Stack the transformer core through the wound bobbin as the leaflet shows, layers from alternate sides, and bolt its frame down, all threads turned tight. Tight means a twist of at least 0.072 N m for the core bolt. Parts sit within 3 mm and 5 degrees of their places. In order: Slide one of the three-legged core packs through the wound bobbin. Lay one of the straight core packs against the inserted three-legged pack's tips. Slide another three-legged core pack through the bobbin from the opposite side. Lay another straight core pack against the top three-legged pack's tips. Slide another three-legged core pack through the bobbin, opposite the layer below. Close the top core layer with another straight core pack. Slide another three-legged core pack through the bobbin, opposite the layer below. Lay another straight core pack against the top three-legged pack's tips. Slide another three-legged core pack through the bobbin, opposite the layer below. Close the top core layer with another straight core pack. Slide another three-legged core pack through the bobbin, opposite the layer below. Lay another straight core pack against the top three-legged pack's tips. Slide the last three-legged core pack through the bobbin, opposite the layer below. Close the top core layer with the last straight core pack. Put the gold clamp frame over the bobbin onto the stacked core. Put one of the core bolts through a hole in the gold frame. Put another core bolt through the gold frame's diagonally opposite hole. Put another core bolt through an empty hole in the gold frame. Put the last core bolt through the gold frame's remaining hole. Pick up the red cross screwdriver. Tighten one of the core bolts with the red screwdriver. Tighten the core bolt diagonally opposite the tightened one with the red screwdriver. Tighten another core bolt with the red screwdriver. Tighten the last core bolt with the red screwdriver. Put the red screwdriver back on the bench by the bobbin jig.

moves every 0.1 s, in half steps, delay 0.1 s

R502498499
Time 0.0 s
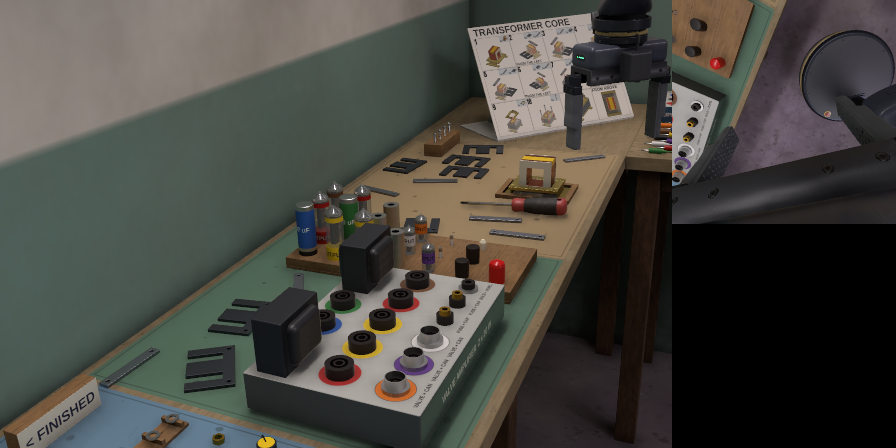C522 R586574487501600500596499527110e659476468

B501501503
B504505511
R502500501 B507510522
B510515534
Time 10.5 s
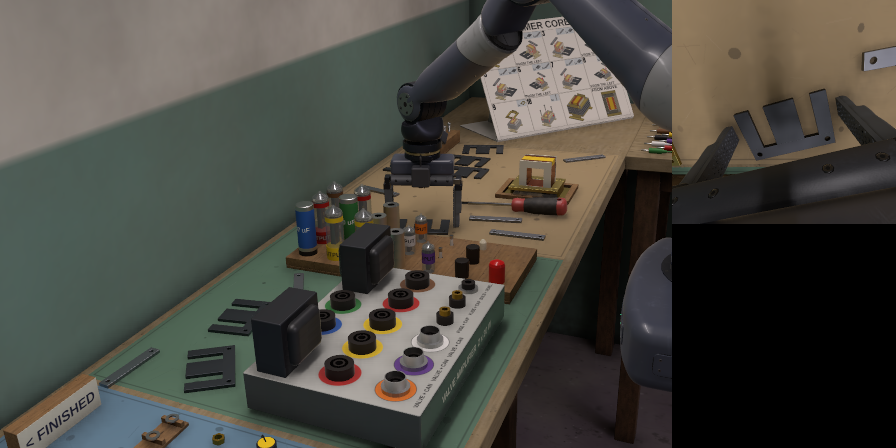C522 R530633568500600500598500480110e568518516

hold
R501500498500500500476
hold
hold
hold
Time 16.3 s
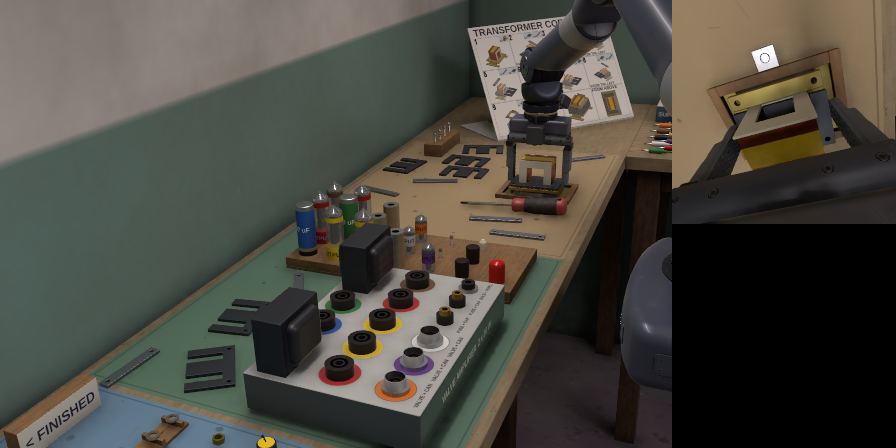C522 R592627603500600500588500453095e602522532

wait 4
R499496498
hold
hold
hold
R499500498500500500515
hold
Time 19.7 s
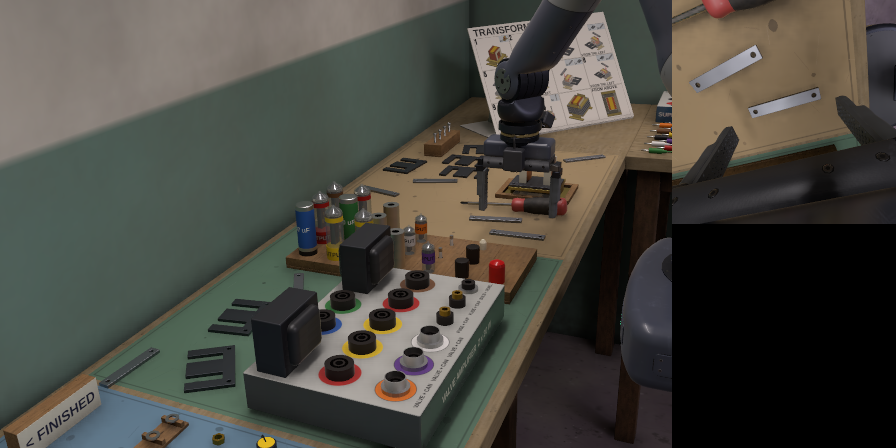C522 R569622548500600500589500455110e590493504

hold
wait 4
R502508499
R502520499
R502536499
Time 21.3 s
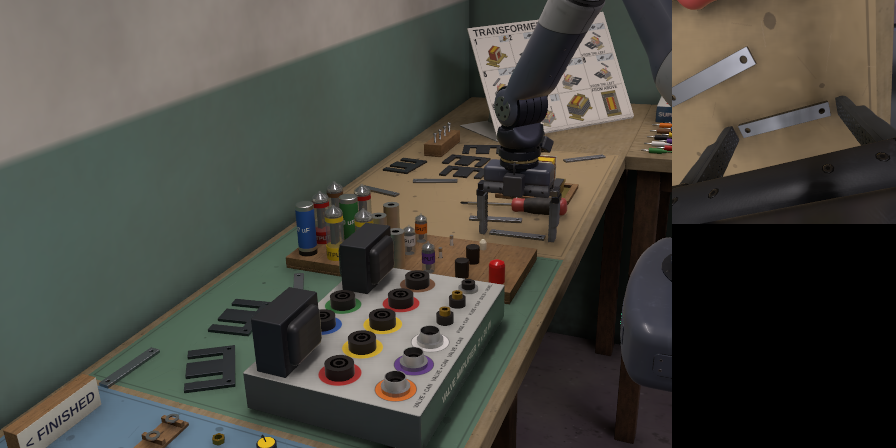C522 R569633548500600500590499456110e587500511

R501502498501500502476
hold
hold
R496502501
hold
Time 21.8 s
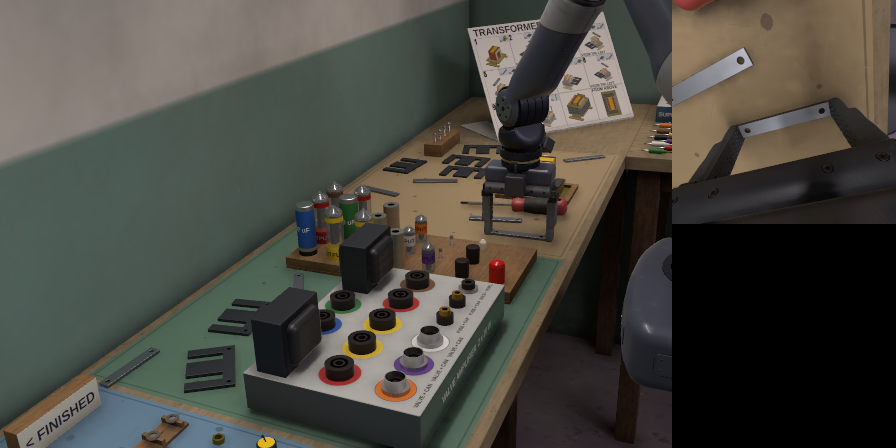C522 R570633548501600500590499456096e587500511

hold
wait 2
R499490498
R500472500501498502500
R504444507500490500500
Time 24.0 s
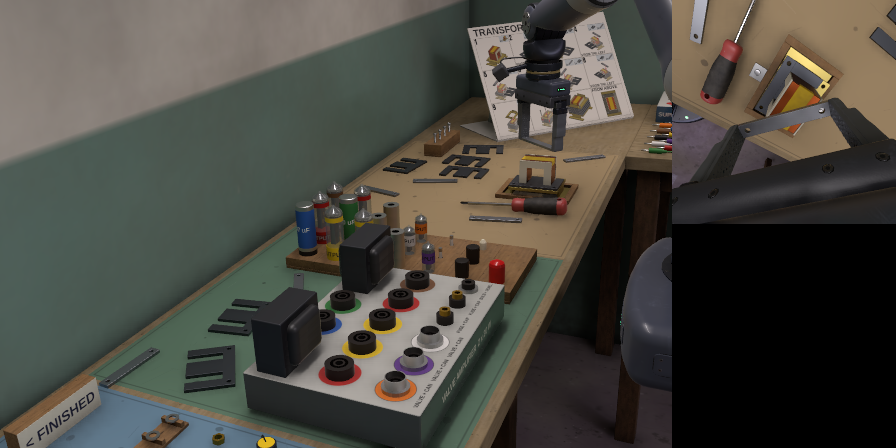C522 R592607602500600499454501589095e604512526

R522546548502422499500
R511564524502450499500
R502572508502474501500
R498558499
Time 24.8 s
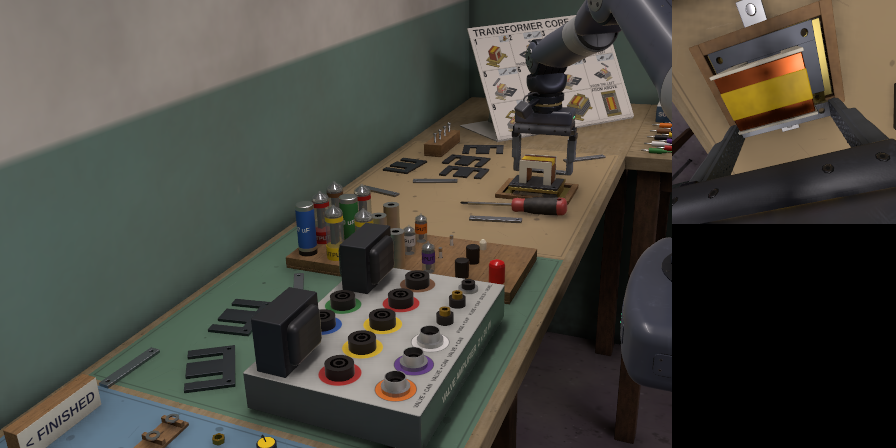C522 R597626612500600500411500547095e605529536

hold
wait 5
R499500496
R498504492
R498508492
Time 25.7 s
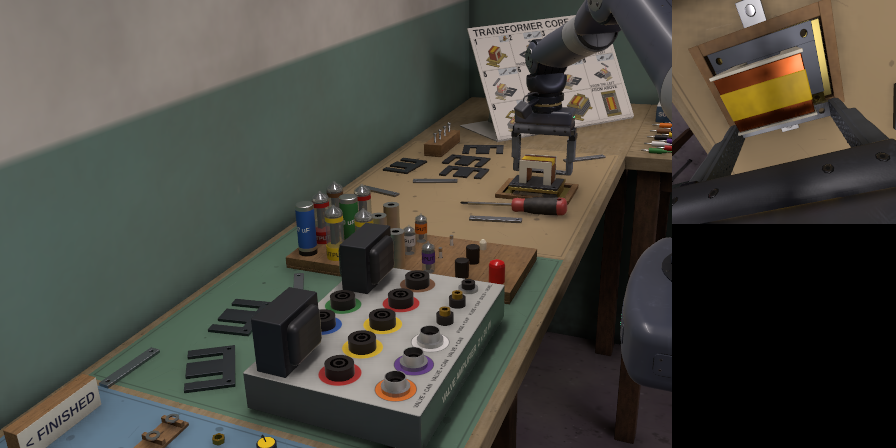C522 R596626612500600500412500547095e605529536

R496508493
R496506493
R498500492
hold
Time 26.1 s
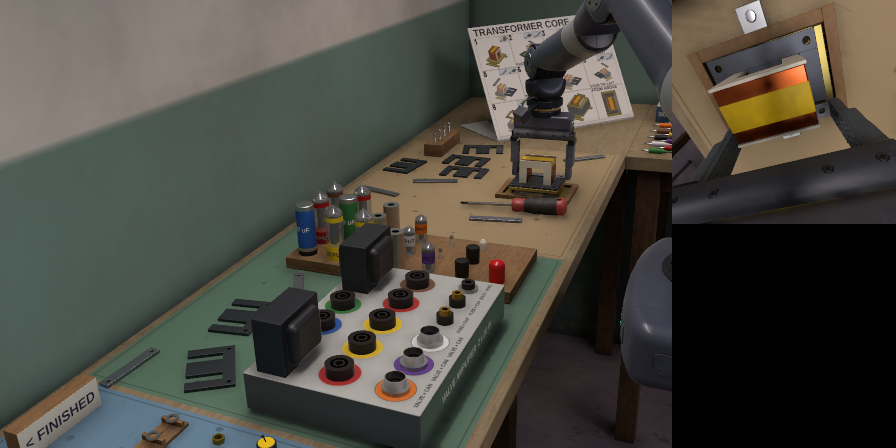C522 R596628610500600500412500547095e604529536

hold
hold
R499500498500500500515
hold
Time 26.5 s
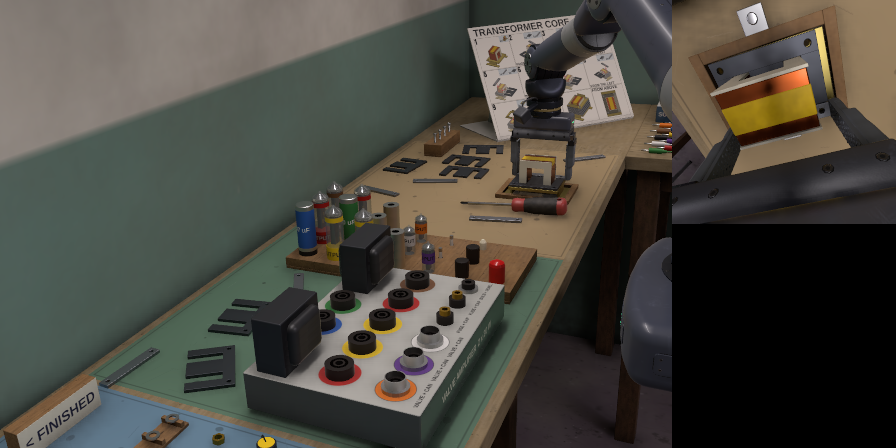C522 R596628610500600500412500547097e604528536

hold
hold
R499496498
R499486498
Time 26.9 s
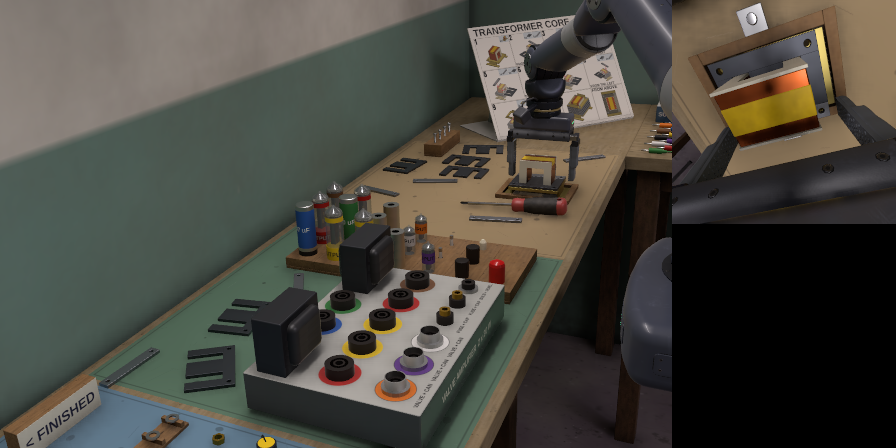C522 R595627610500600500412500547110e604528536

R501470498
R501442498
R499418496
R488400489500502500500
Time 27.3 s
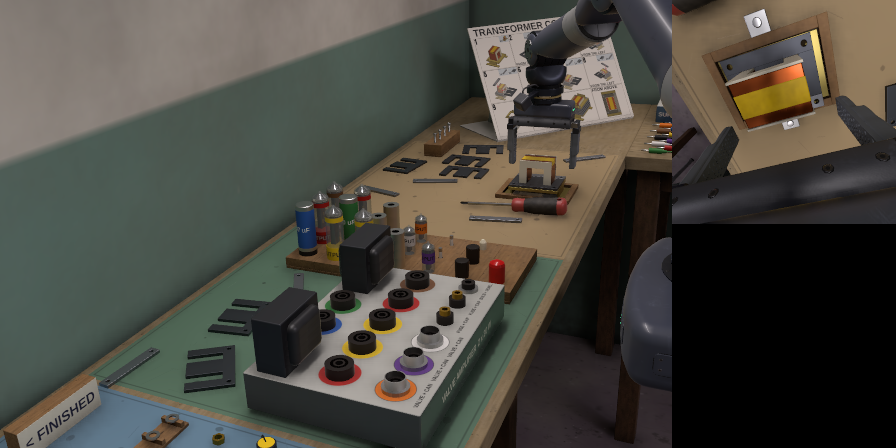C522 R595616610500600500412500547110e605522533

R475394478500506500500
R453412459500512500500
R434440444498518501500
R415466428498522501500
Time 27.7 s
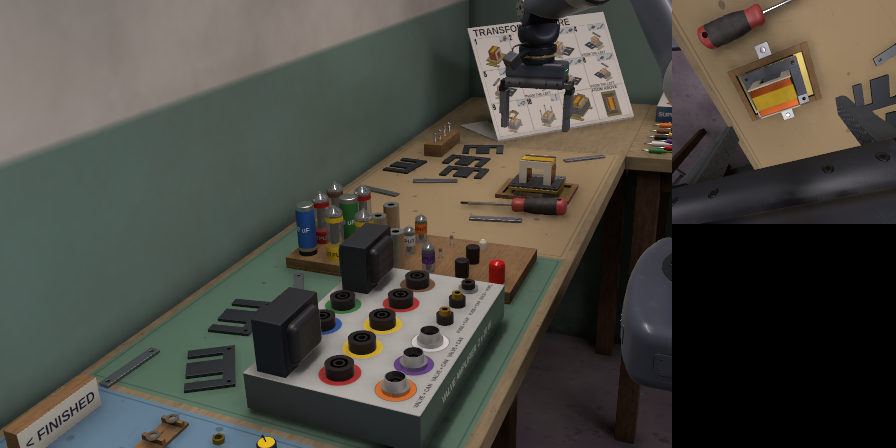C522 R588599604500600500415500553110e602512526

R405486421500526500500
R400496418500528500500
R402500420498528501500
R400500418499526502500
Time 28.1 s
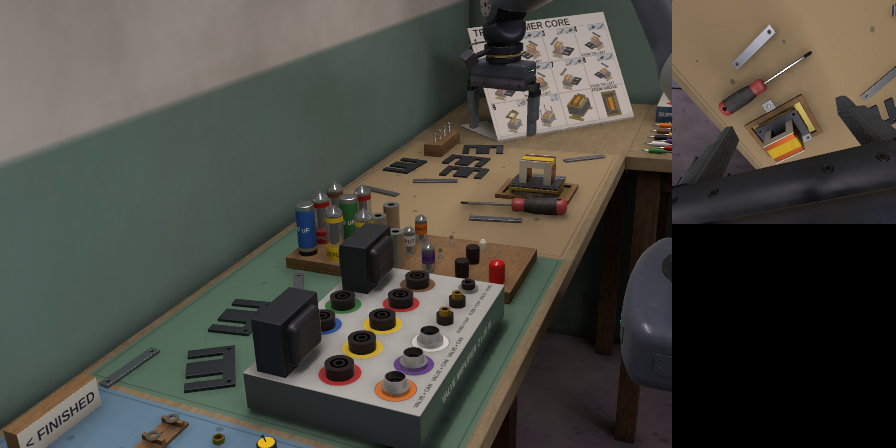C522 R565596585501600500429500570110e591500513

R402500418501526502500
R402498418500526500500
R402498418498526501500
R400500418498528501500
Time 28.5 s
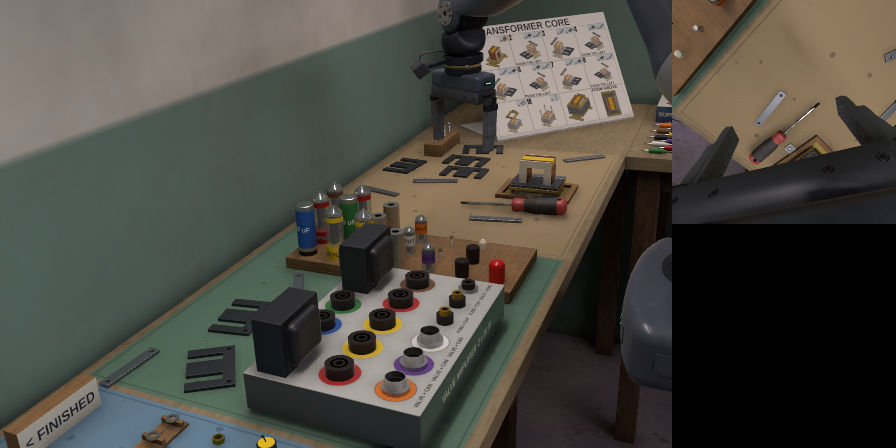C522 R546596569500600500442500581110e585496506

R402500420498528501500
R402498420498526501500
R402498418501526502500
R402500420501528502500
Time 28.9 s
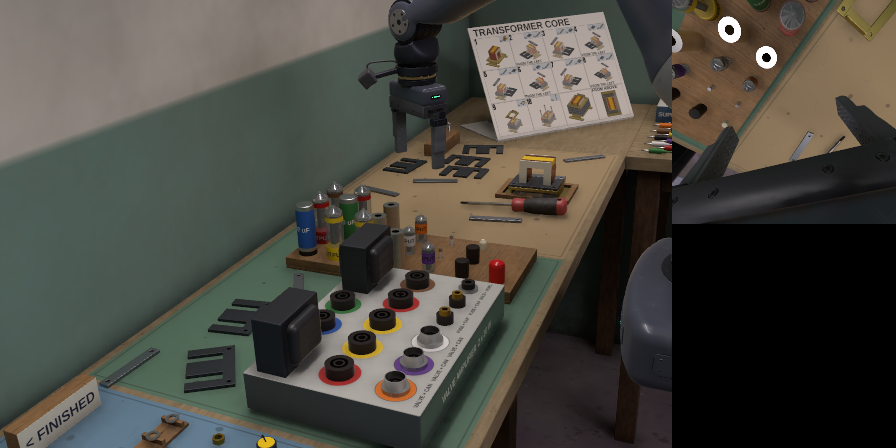C522 R522596549501600500462500592110e573495496

R402498420498528501500
R402498420498526501500
R402500418499526502500
R402500418499528502500
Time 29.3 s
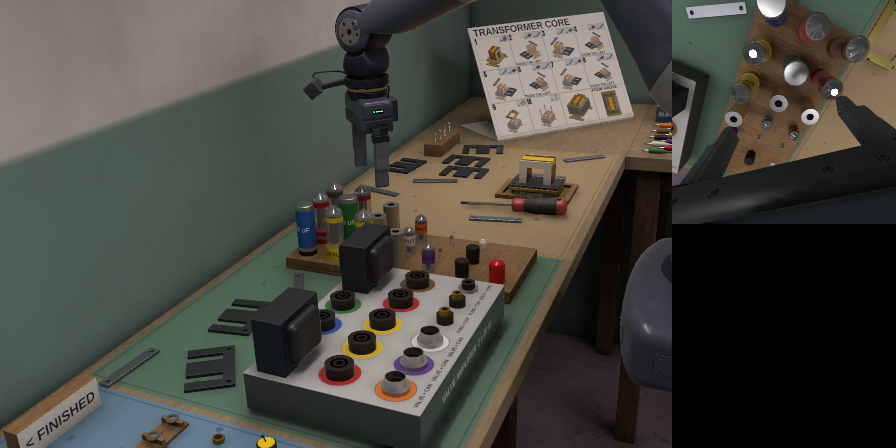C522 R503596533501600500479500598110e565497490

R404498419498528501500
R404498419500526500500
R405500421500526500500
R405500421498526501500
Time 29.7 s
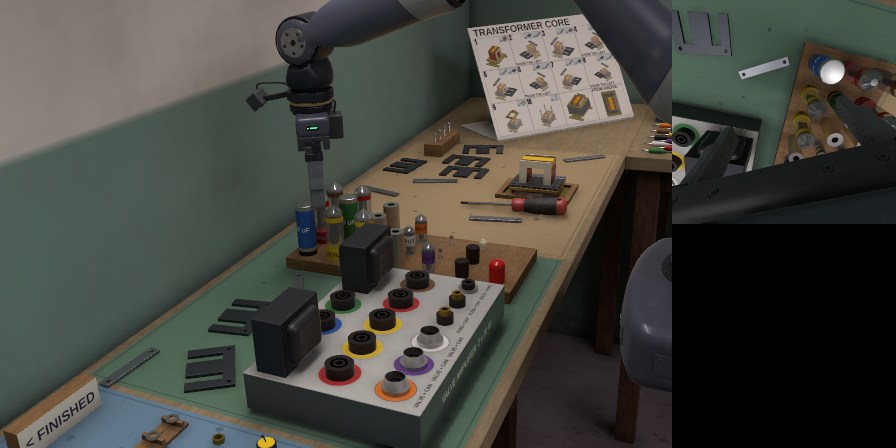C522 R479597513501600500502500600110e551504481

R402500420499526502500
R405508423501526502500
R413522427500524500500
R429550441498520501500
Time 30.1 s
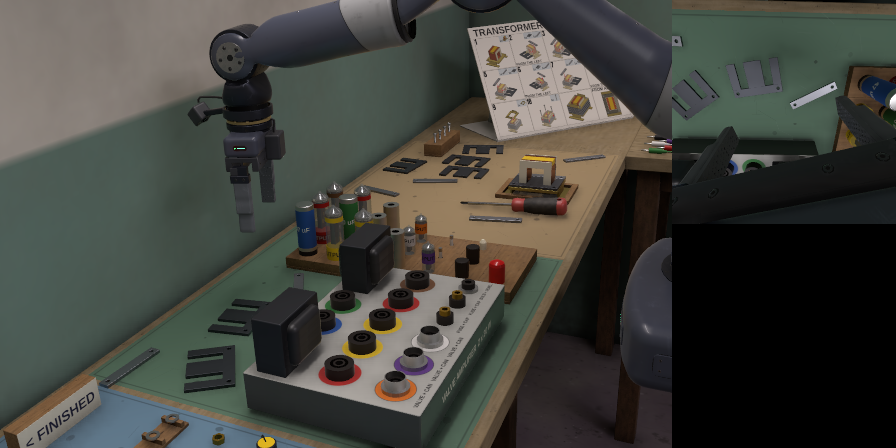C522 R459599496501600500521499598110e537518474

R449572458499514502500
R471584477499508502500
R490582493
R499562498
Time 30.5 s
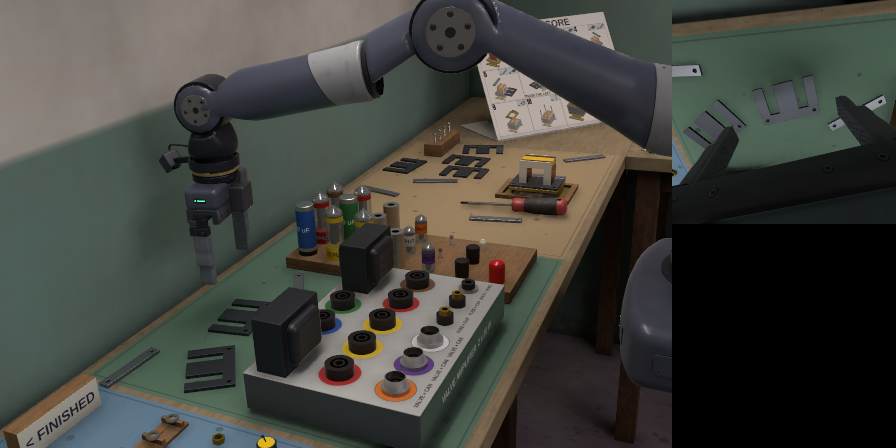C522 R451614490500600500528500596110e531530472

R502538499
R502514501
R502504501
hold
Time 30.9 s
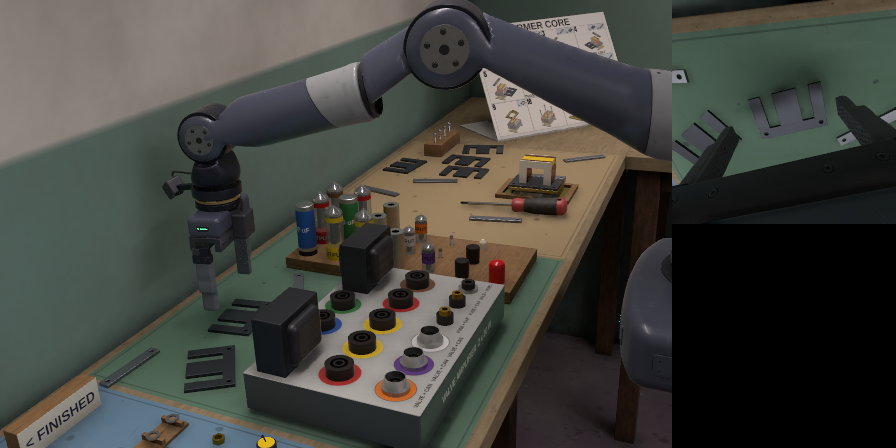C522 R451622489500600499528500596110e529534472

hold
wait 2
R505498503
hold
hold
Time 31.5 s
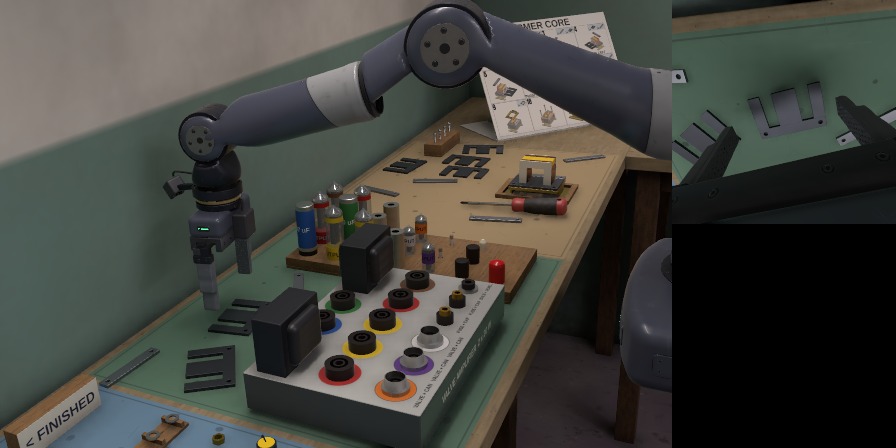C522 R451622490500600500528501596110e529534473

hold
R504506501500502500500
R504518501
R506534500500504500500
R506542500500504500500
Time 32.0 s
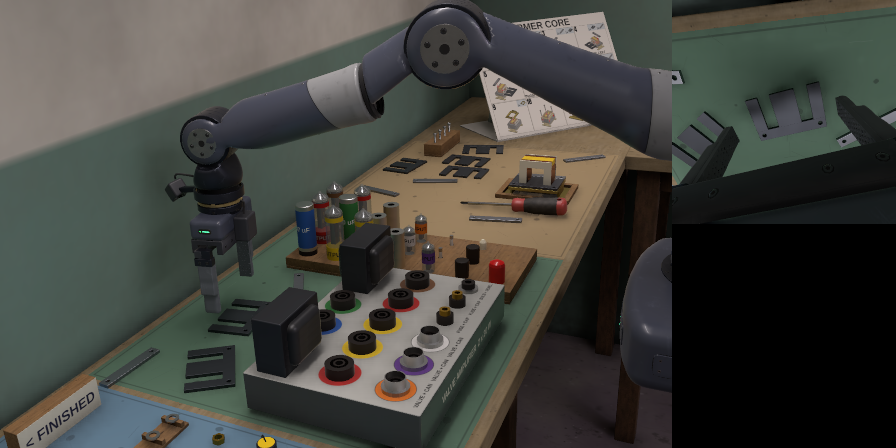C522 R452624490500600500529500596110e529535473

R506540500
R504530501
R502516501
R502506501
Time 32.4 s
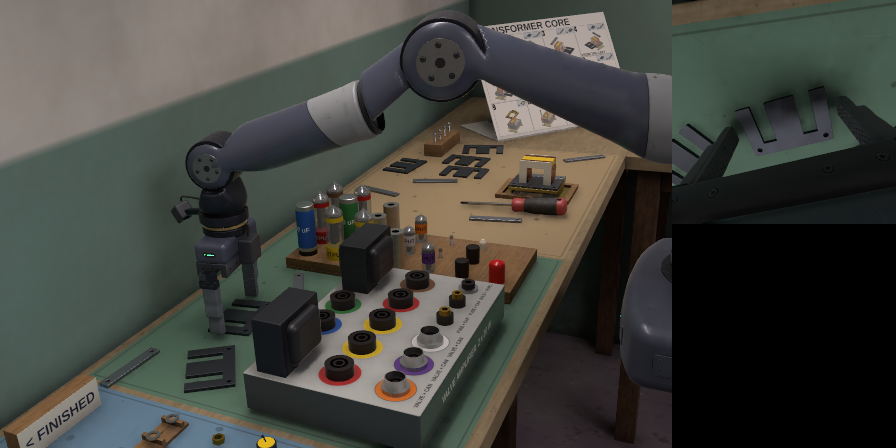C522 R452633490500600500530500595110e528539473

hold
R502498499500502500476
hold
hold
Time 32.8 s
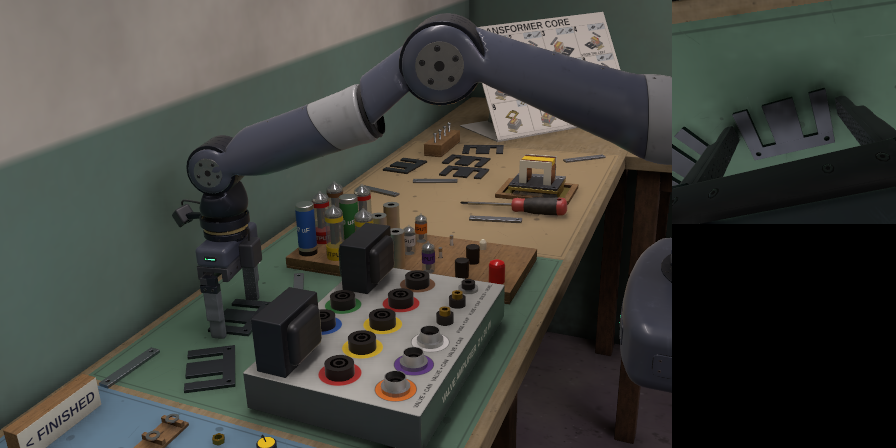C522 R452633490500600500531500595105e528539473

R502498501
hold
hold
R502486501
R502468501
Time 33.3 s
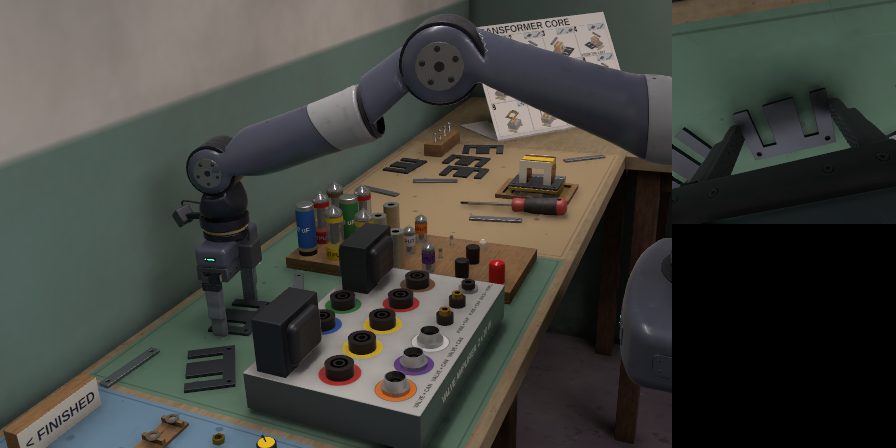C522 R452633490500600500531500595095e528539473

R502436499
R504410499
R507386504500498500500
R515378510500496500500
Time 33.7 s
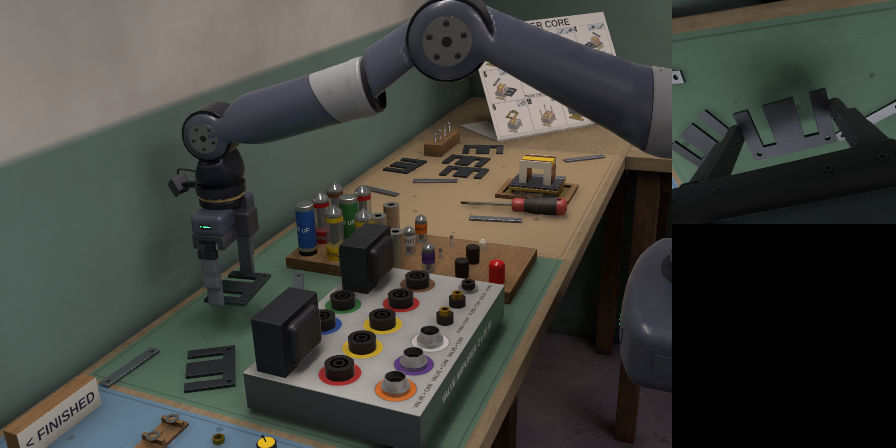C522 R453615490500600500531500595095e531529472

R535390528500490500500
R556414544500486500500
R577448566500480500500
R593474580500476500500
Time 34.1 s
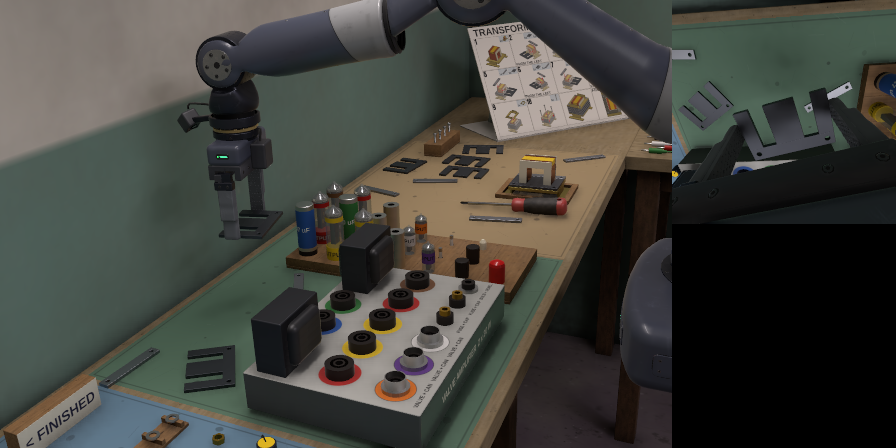C522 R463597499500600500520500598095e541513476

R603492585500474500500
R603496585502472499500
R603496585502472499500
R603498583502474499500
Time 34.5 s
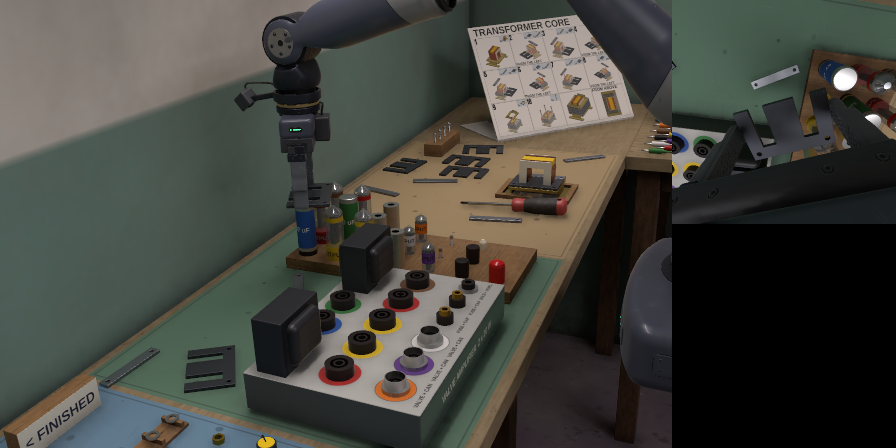C522 R485596518500600500500500600095e554502483

R603498585500474500500
R603498585500472500500
R603498585501472498500
R603498583501474498500
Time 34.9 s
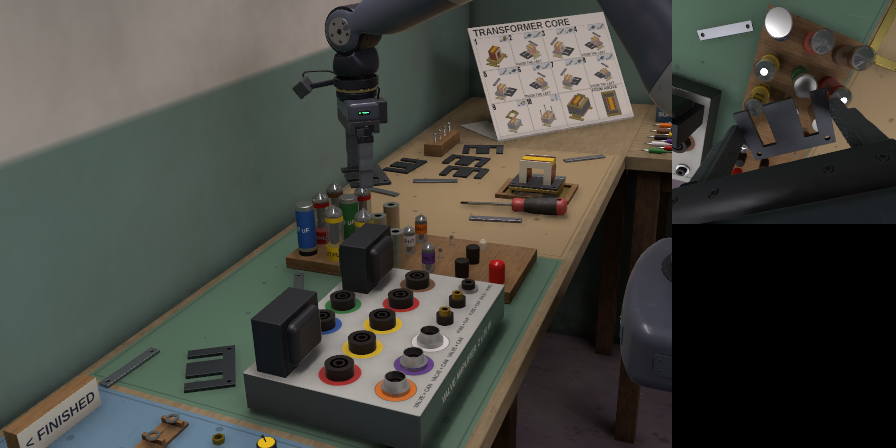C522 R504596535499600499482500598095e563497489

R601496586502474499500
R603496585502472499500
R603498583502472499500
R601498584500472500500
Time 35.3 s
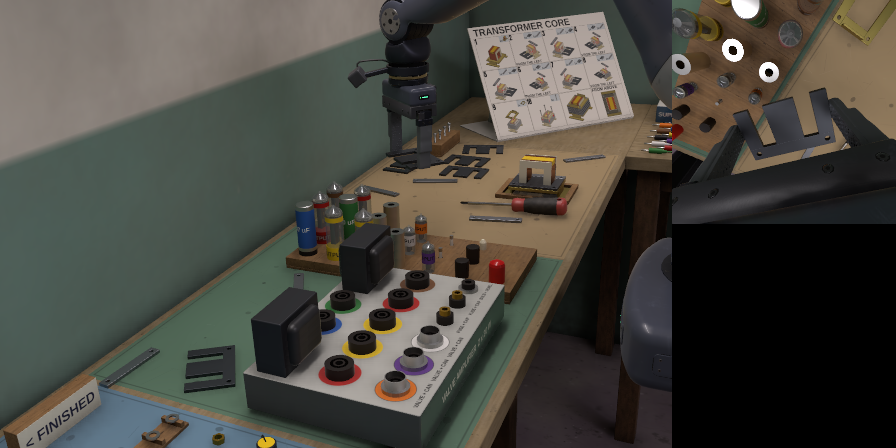C522 R529596556500600500460500592095e576495499

R603498583500472500500
R603498585502474499500
R603498583502474499500
R601498584502472499500
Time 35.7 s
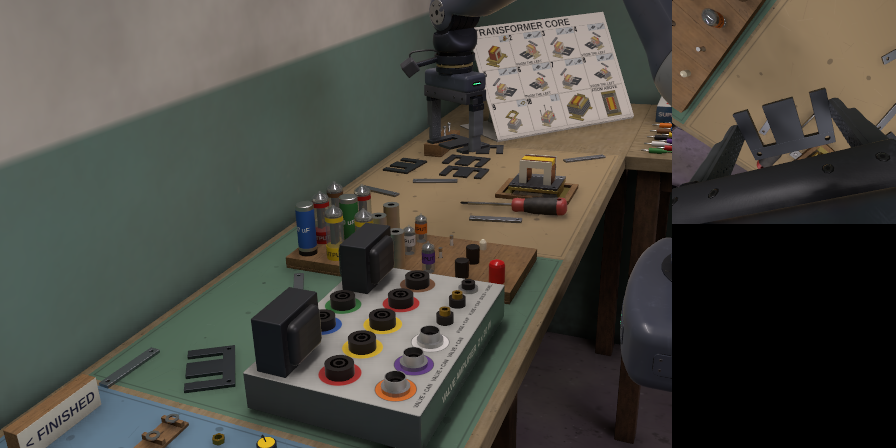C522 R551596575499600500442500581095e585498508

R601498584502472499500
R603498583501472498500
R603498583501472498500
R601498584502472499500
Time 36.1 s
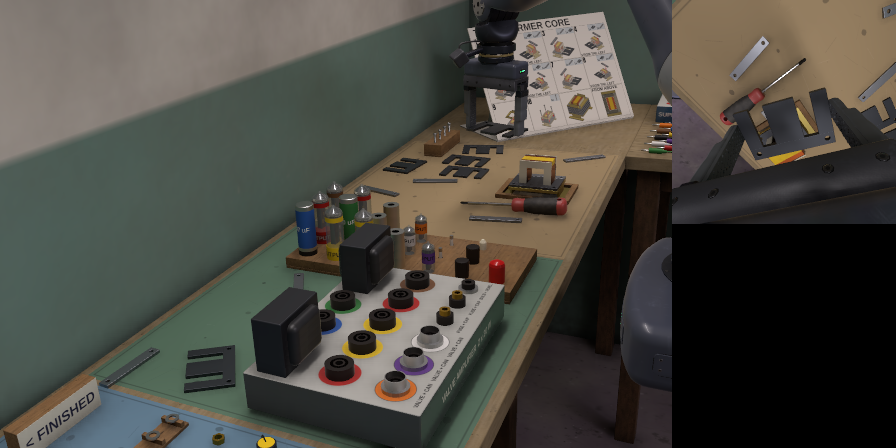C522 R569596591500600499428501569095e592502516

R601500584502474499500
R598506580502474499500
R586528567500476500500
R566552550500482500500
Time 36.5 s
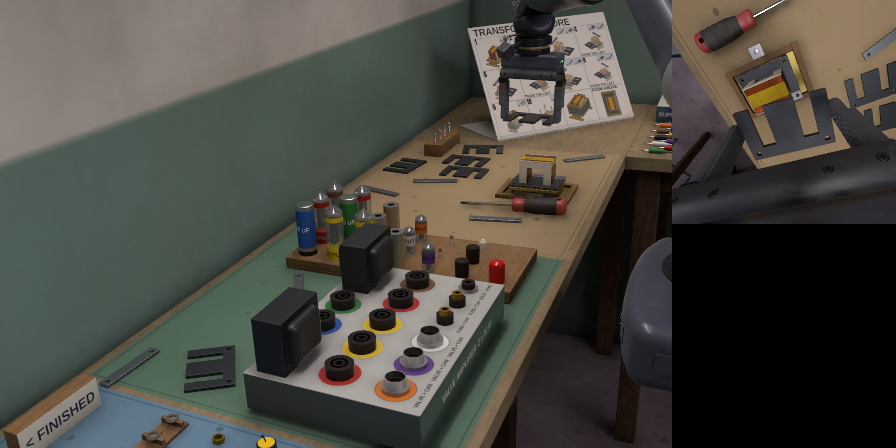C522 R593599611500600499415500552095e604518530

R542572530502488499500
R520582511502494499500
R503584497502498499500
R496578493
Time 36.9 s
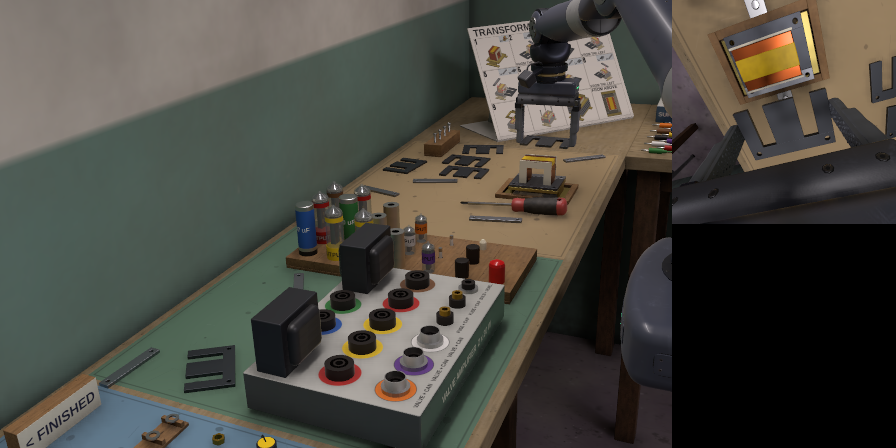C522 R599614615500600499412500547095e606527535

R495558491
R498536492
R499514496
R499502498
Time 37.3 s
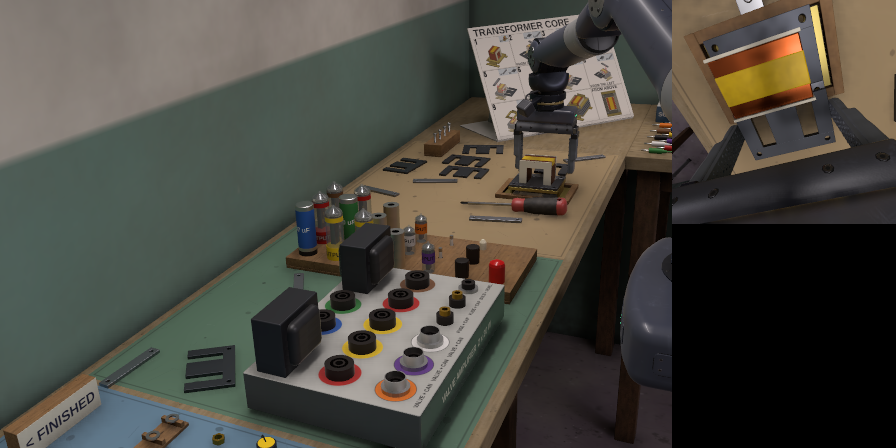C522 R598626614500600500412500547095e606531537

hold
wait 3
R499496496
hold
hold
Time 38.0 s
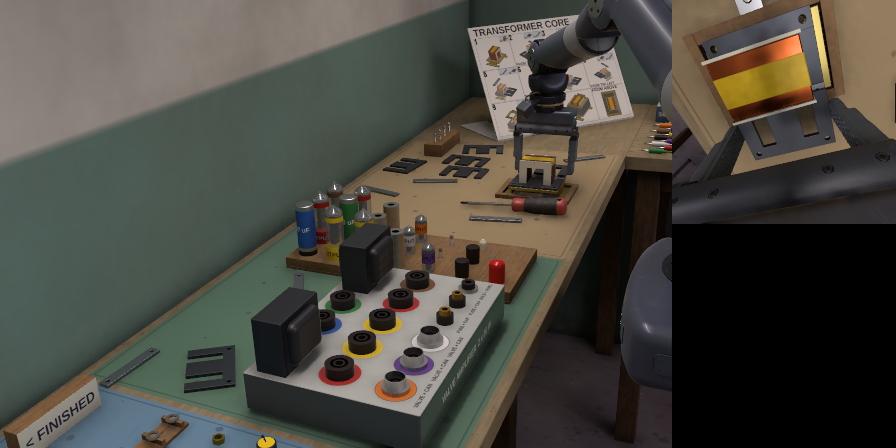C522 R598626614500600500412500547095e606531537

R499498498
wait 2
R498496494
R495496489
R491496484
R490498478
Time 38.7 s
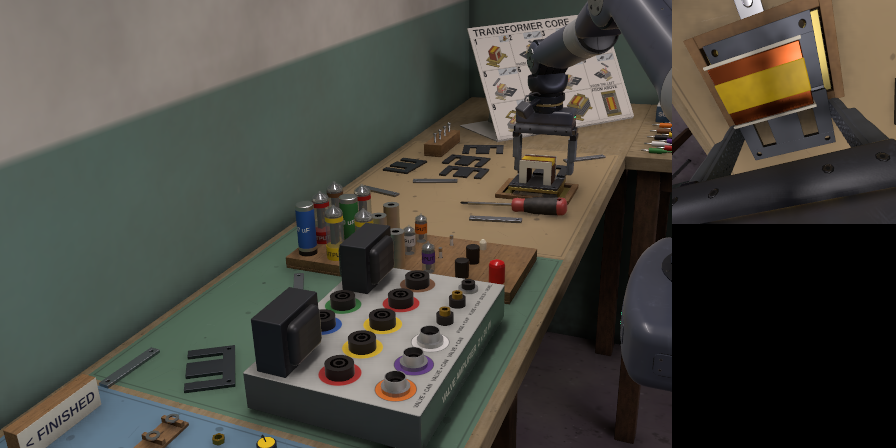C522 R597626612500600500412500547095e605529536

R486496471
R482496466
R482498466
R484498467
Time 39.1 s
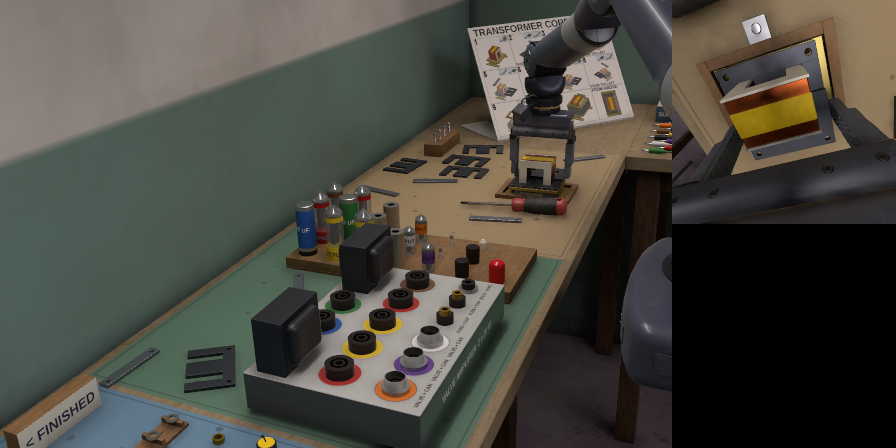C522 R594626606500600500412500547095e603523533

R489498476
R494498485
hold
hold
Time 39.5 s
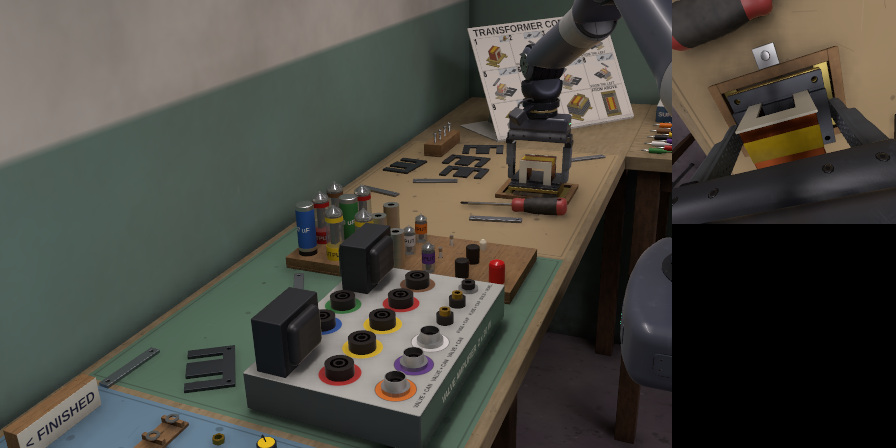C522 R592626602500600500412500547095e602521532

R499498498
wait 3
R501498498500500500515
hold
hold
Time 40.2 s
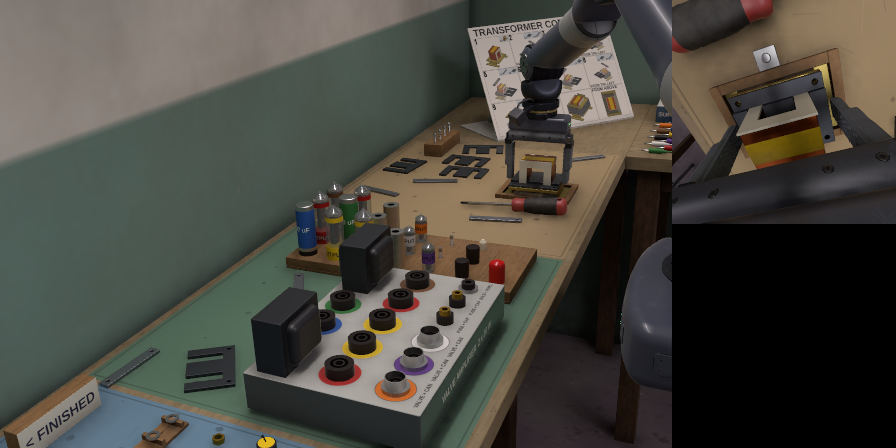C522 R591626602500600500412500547103e602521532

hold
R499492498
R499478498
R499454498500502500500
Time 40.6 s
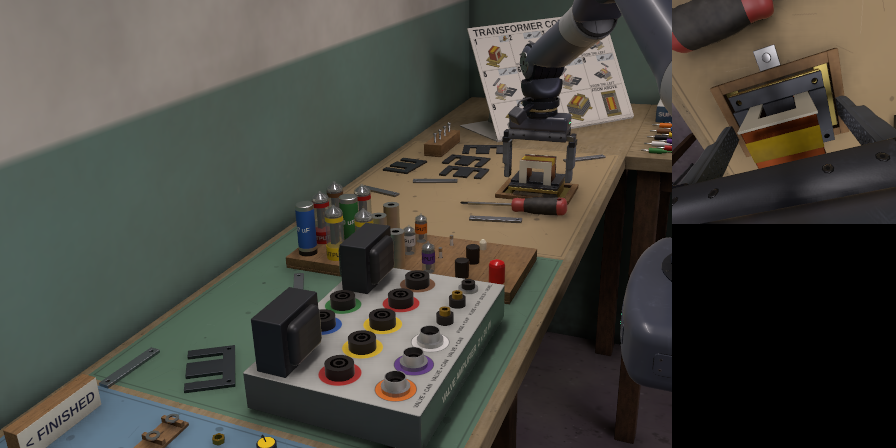C522 R591624602500600500412500547110e602520531

R497428497500504500500
R486408487500514500500
R470402473500530500500
R446418455500554500500
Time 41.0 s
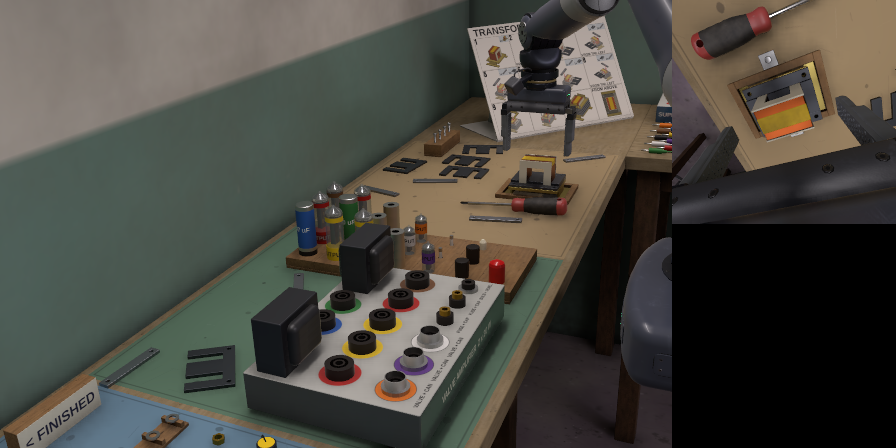C522 R589609601500600500416500554110e602513527

R422446439500580500500
R405470427498596501500
R397484421498604501500
R396490419498606501500
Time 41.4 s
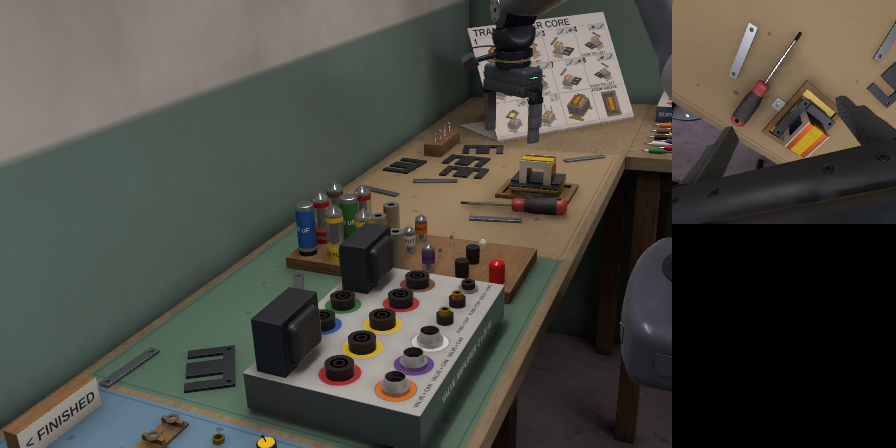C522 R569598585501600500471500596110e593500514

R398492419499606502500
R399492421499606502500
R399492421498606501500
R397492421498606501500
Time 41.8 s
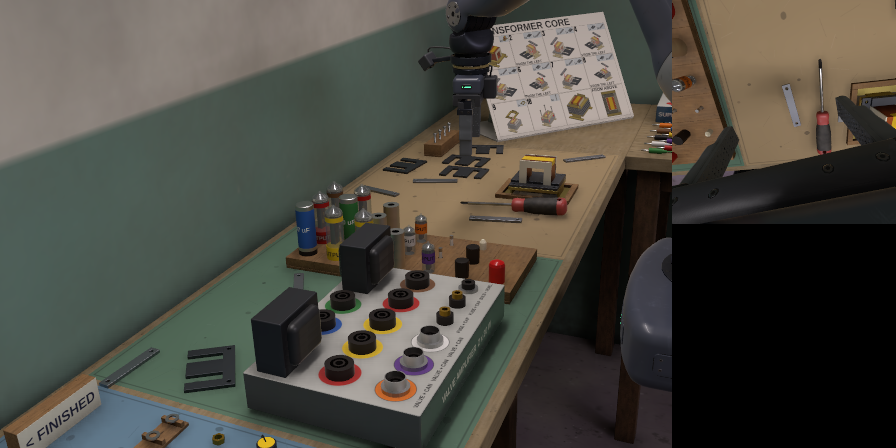C522 R550597569500600500539500592110e586496506

R399492421499606502500
R399492421499608502500
R399492421498606501500
R399492421498606501500
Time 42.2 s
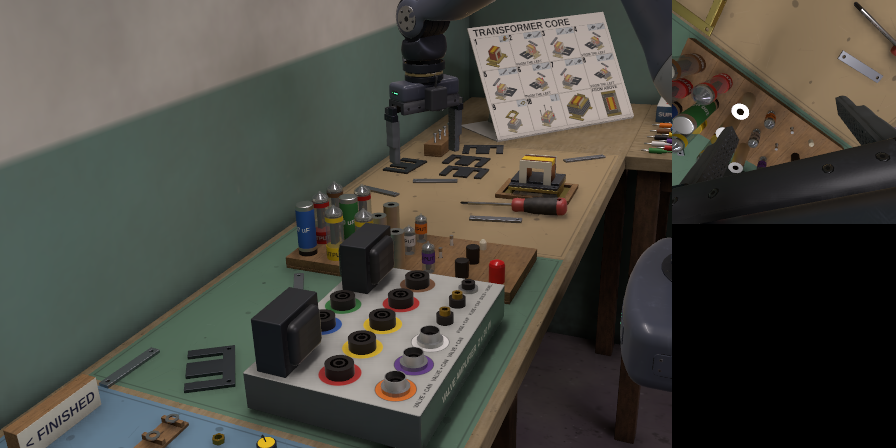C522 R527595552500600500593500536110e577494497

R399492423498606501500
R399492423499606502500
R399492421499608502500
R399490421498606501500
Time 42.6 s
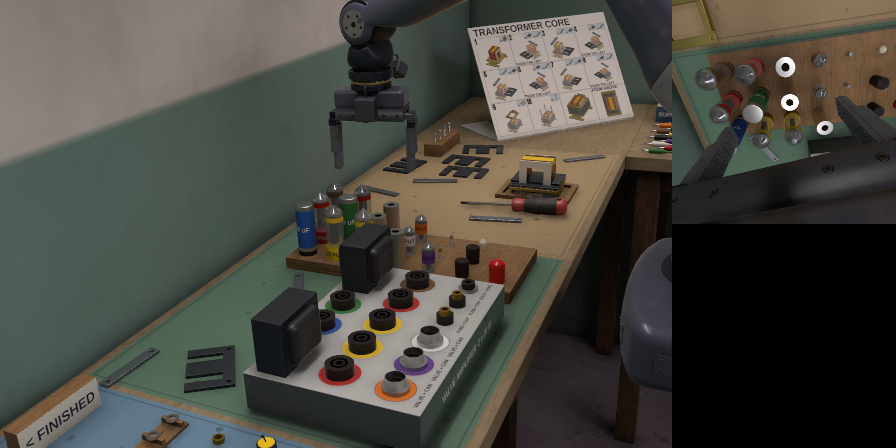C522 R505594535500600500591500459110e567495490

R399492423498606501500
R404502425498600501500
R411516429498594501500
R428544445501576502500
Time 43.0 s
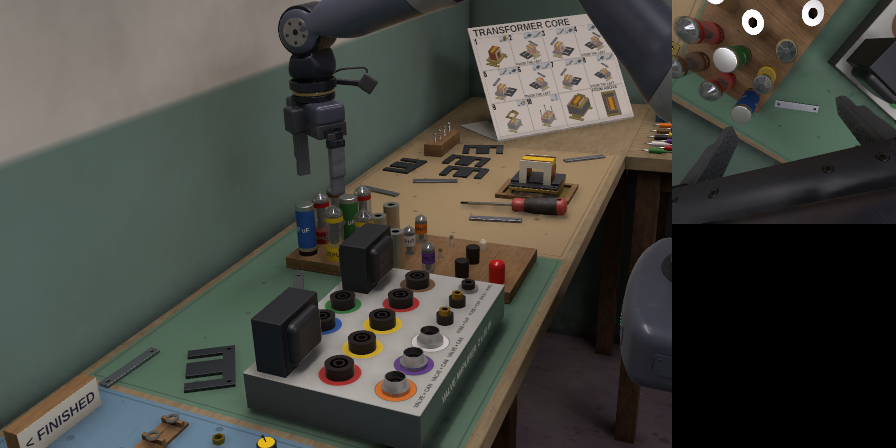C522 R481595516501600500529500404110e552504482

R452578462501554502500
R473596478500532500500
R489598491500514500500
R499580498501504502500
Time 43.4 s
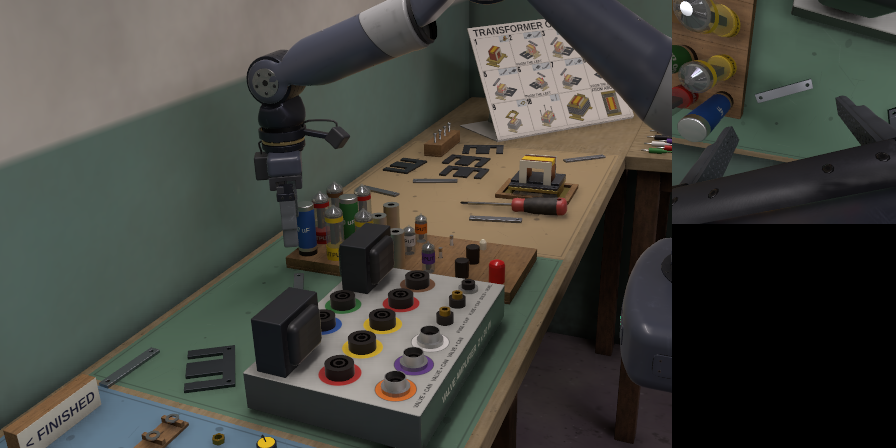C522 R473614510501600500502500400110e543515482

R504554501
R502528501
hold
hold
